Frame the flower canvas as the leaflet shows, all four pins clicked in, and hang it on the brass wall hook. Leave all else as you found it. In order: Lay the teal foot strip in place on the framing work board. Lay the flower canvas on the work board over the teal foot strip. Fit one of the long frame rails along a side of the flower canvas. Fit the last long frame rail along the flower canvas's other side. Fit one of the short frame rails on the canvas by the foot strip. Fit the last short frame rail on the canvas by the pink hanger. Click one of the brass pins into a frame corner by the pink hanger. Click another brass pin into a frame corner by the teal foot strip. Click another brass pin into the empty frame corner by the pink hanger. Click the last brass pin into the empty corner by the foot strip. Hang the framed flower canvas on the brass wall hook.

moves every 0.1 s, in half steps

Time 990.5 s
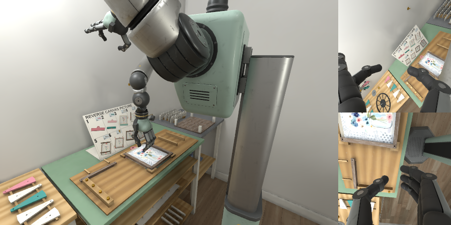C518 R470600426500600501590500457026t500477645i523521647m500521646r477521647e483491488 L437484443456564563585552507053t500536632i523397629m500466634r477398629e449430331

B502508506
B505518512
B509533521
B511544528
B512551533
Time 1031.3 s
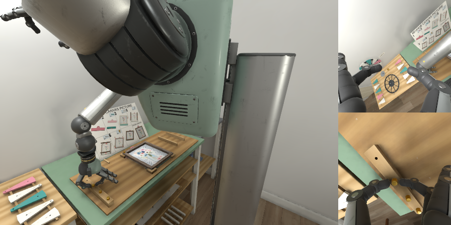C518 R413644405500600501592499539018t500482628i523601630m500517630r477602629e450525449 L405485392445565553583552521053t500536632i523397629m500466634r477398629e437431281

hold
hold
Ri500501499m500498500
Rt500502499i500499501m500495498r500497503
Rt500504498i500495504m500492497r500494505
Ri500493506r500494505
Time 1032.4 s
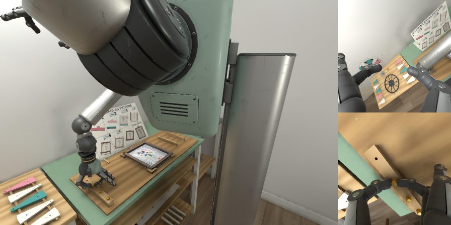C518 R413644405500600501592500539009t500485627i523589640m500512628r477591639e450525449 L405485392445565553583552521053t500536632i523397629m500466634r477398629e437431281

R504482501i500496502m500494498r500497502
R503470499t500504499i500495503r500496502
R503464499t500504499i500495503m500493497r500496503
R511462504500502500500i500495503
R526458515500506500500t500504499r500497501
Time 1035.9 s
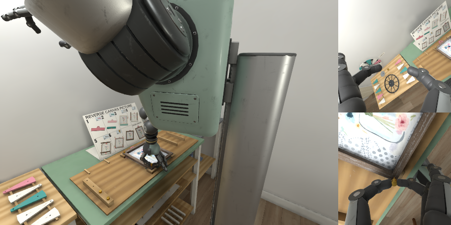C518 R479641441500600501599500487007t500486628i523579645m500511629r477584643e499522498 L405485393445565553583552521053t500536632i523397629m500466634r477398629e436431281

R501496498
hold
hold
hold
R503498499
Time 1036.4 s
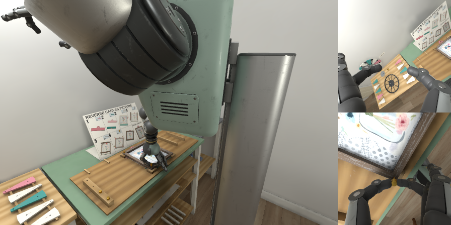C518 R479640441500600501599500487008t500486628i523579645m500511629r477584643e499522498 L405485393445565553583552521053t500536632i523397629m500466634r477398629e436431281

hold
Rt500507497i500501499m500489493r500506496
R501504498t500512494i500503498m500482488r500507495
R501508498t500516490i500502499m500477482r500506496
R503510499i500500499m500477483
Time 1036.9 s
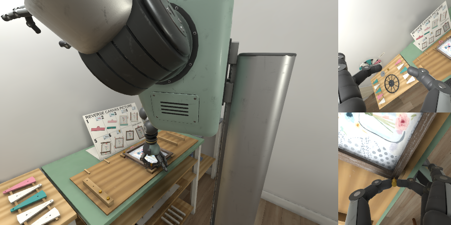C518 R479641441500600501599500487006t500487628i523580644m500510628r477585642e499522498 L405485393445565553583552521053t500536632i523397629m500466634r477398629e436431281

R503510499t500516490i500498501r500504498
R503510499m500477484
R503508499
R503506499
R503502499i500499501r500499500
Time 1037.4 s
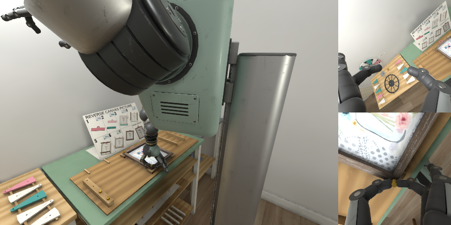C518 R479643441500600501599500487006t500487628i523579645m500510628r477589640e498523497 L405485393445565553583552521053t500536632i523397629m500466634r477398629e436431281

R502496501
R502492501t500511494i500499500m500483490
R503492499t500503498i500500499m500494497r500501500
Rt500499500i500501499m500499500
Rm500500499r500501500
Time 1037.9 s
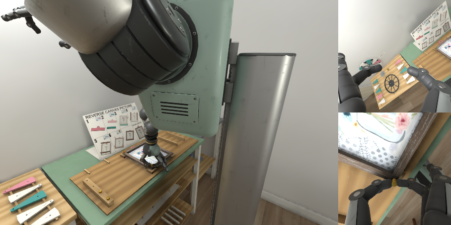C518 R479642441500600501599500487008t500486628i523578645m500511629r477589640e499523498 L405485393445565553583552521053t500536632i523397629m500466634r477398629e436431281

Rt500500499
Rt500500499m500500499
Rt500497499m500502499
Rt500496499m500503499
hold
Rt500498500i500504498m500502500r500502498
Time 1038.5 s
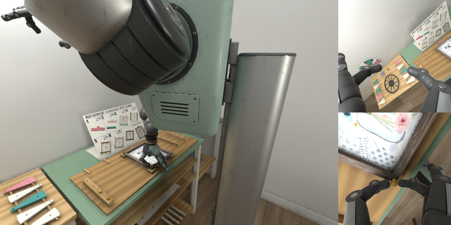C518 R479642441500600501599500487016t500481628i523579644m500515628r477589640e499523498 L405485393445565553583552521053t500536632i523397629m500466634r477398629e436431281

R501496498t500499501i500512494m500502502r500505496
R501488498i500514492
R501480498i500513492m500502502r500513490
R501476498502500501500i500512491
R503476499503500499500i500510493m500501501r500509493
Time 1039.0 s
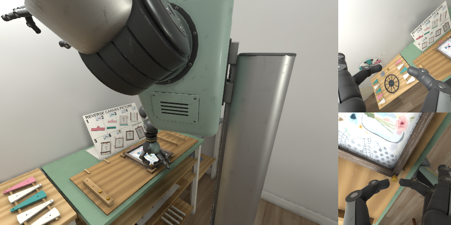C518 R479638441500600501599501487019t500481628i523597634m500517630r477598634e499521498 L405485393445565553583552521053t500536632i523397629m500466634r477398629e436431281

R503486499i500507494
Ri500504497r500504496
hold
Rt500502500i500501499m500498500
R501498498t500505500m500495500
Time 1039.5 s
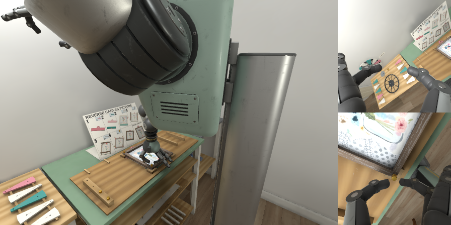C518 R479637442500600502599500487017t500481628i523602630m500517630r477599633e499520498 L405485393445565553583552521053t500536632i523397629m500466634r477398629e436431281

hold
Rt500504500m500495500
Rt500503500m500495500
Rt500503500m500495500
Rt500503500m500495500
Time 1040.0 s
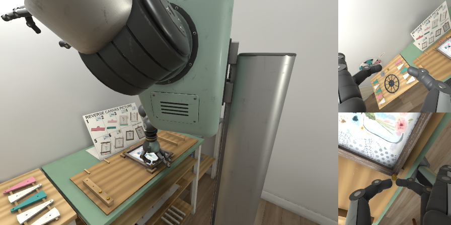C518 R479637441500600502599500487005t500486629i523599632m500509630r477599633e499520498 L405485393445565553583552521053t500536632i523397629m500466634r477398629e436431281

Rt500504500m500495500
Rt500504500m500496500
Rt500504500m500497500
R501502498t500504500
R501508498t500505500
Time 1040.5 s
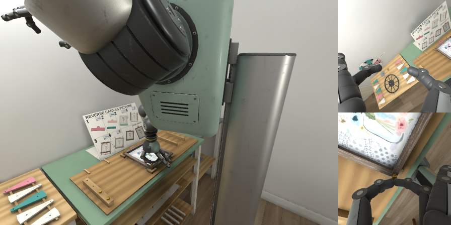C518 R479637441500600502599500487000t500491629i523599632m500506631r477599633e499521498 L405485393445565553583552521053t500536632i523397629m500466634r477398629e436431281

R501516498t500501499i500502498m500496498r500502498
R501518498t500501498i500499500m500495497r500501500
R503516499t500501498i500499501r500499500
R503520499t500508495m500486492
R502522501t500513492i500499500m500478486r500495503
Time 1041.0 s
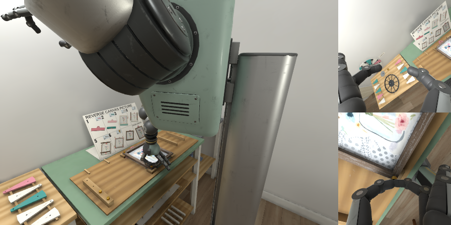C518 R479641441500600502599500487000t500492627i523597634m500504628r477597634e498522497 L406484392445564553583552521053t500536632i523397629m500466634r477398629e436431281

R502526501t500515490i500496503m500476482r500493505
R502524501t500515491i500495504m500476483
R502518501i500493504r500493504
R504516501i500494504m500476484r500493504
R504504501r500493504
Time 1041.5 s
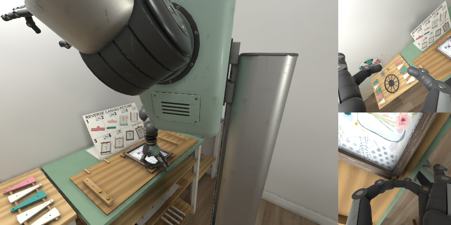C518 R479642441500600502599500487000t500492626i523588640m500504628r477587640e498523497 L406485392445564553583552521053t500536632i523397629m500466634r477398629e436431281

R504488501t500514492i500497502m500477484
R502470501t500508496i500502499m500486491r500503499
R503456499t500496500i500510493m500503499r500511493e501474509
R503458497t500489502m500514501r500513491e499476508
R503468497t500489502i500508494r500513491e500482506
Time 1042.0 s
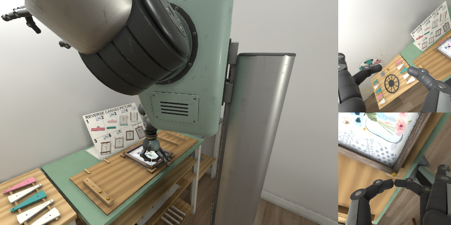C518 R479634441500600501599500487005t500487628i523596635m500510629r477595635e499519499 L405485393445565553583552521053t500536632i523397629m500466634r477398629e436431281

R503482499t500492501i500506495m500511502
Ri500505496r500506495
Rt500498500i500504496
hold
Ri500502498
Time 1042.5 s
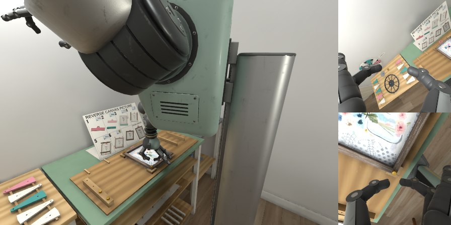C518 R479632442500600502599500487019t500481629i523601630m500518631r477599632e499518499 L405485393445565553583552521053t500536632i523397629m500466634r477398629e436431281

Rr500503498
hold
Rr500504497
Rr500502498
hold
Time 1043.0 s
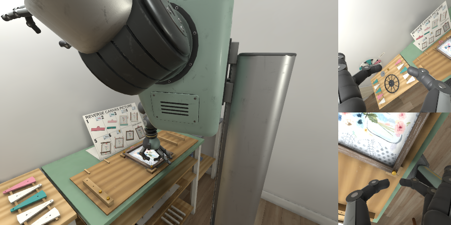C518 R479632441500600502599500487019t500481629i523603629m500518631r477602630e499518499 L405485393445565553583552521053t500536632i523397629m500466634r477398629e436431281

hold
R490500487500498500500t500499500m500501500r500502498
R474502473500492500500r500503497
R458502460500488500500
R444504450502484501500
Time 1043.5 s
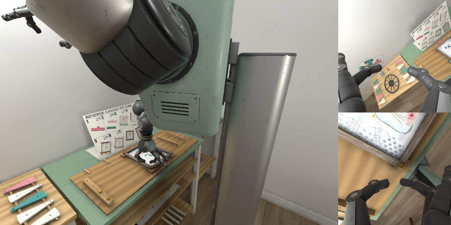C518 R472633435500600501600500494021t500480629i523603629m500518631r477601631e492520496 L406484393445565553583552521053t500536632i523397629m500466634r477398629e436431281

R433504441502482501500
R430504438500480500500
R427504435500478500500e418510436
R427506433500478500500e420508430
R427506435500478500500
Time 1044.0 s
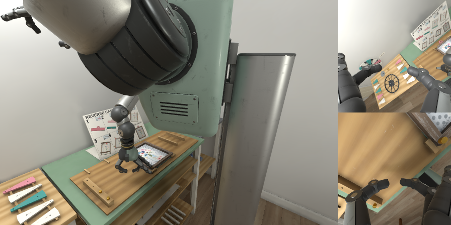C518 R452635418500600502599500514021t500480629i523603629m500518631r477600631e470524479 L405485393445565553583552521053t500536632i523397629m500466634r477398629e437431281

R426504437500478500500
R427504435500480500500
R427504435500480500500
R433504441502480501500
R441504449501482503500
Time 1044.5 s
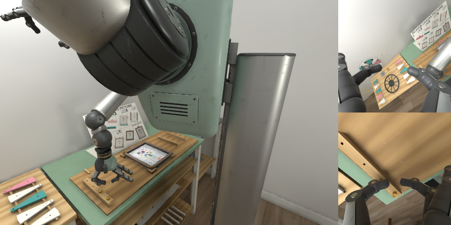C518 R432637401500600502594499533021t500480629i523603629m500518631r477600631e455526459 L405485392445565553583552521053t500536632i523397629m500466634r477398629e437431281

R456502459499486502500
R467502470499490502500
R484500485
hold
hold
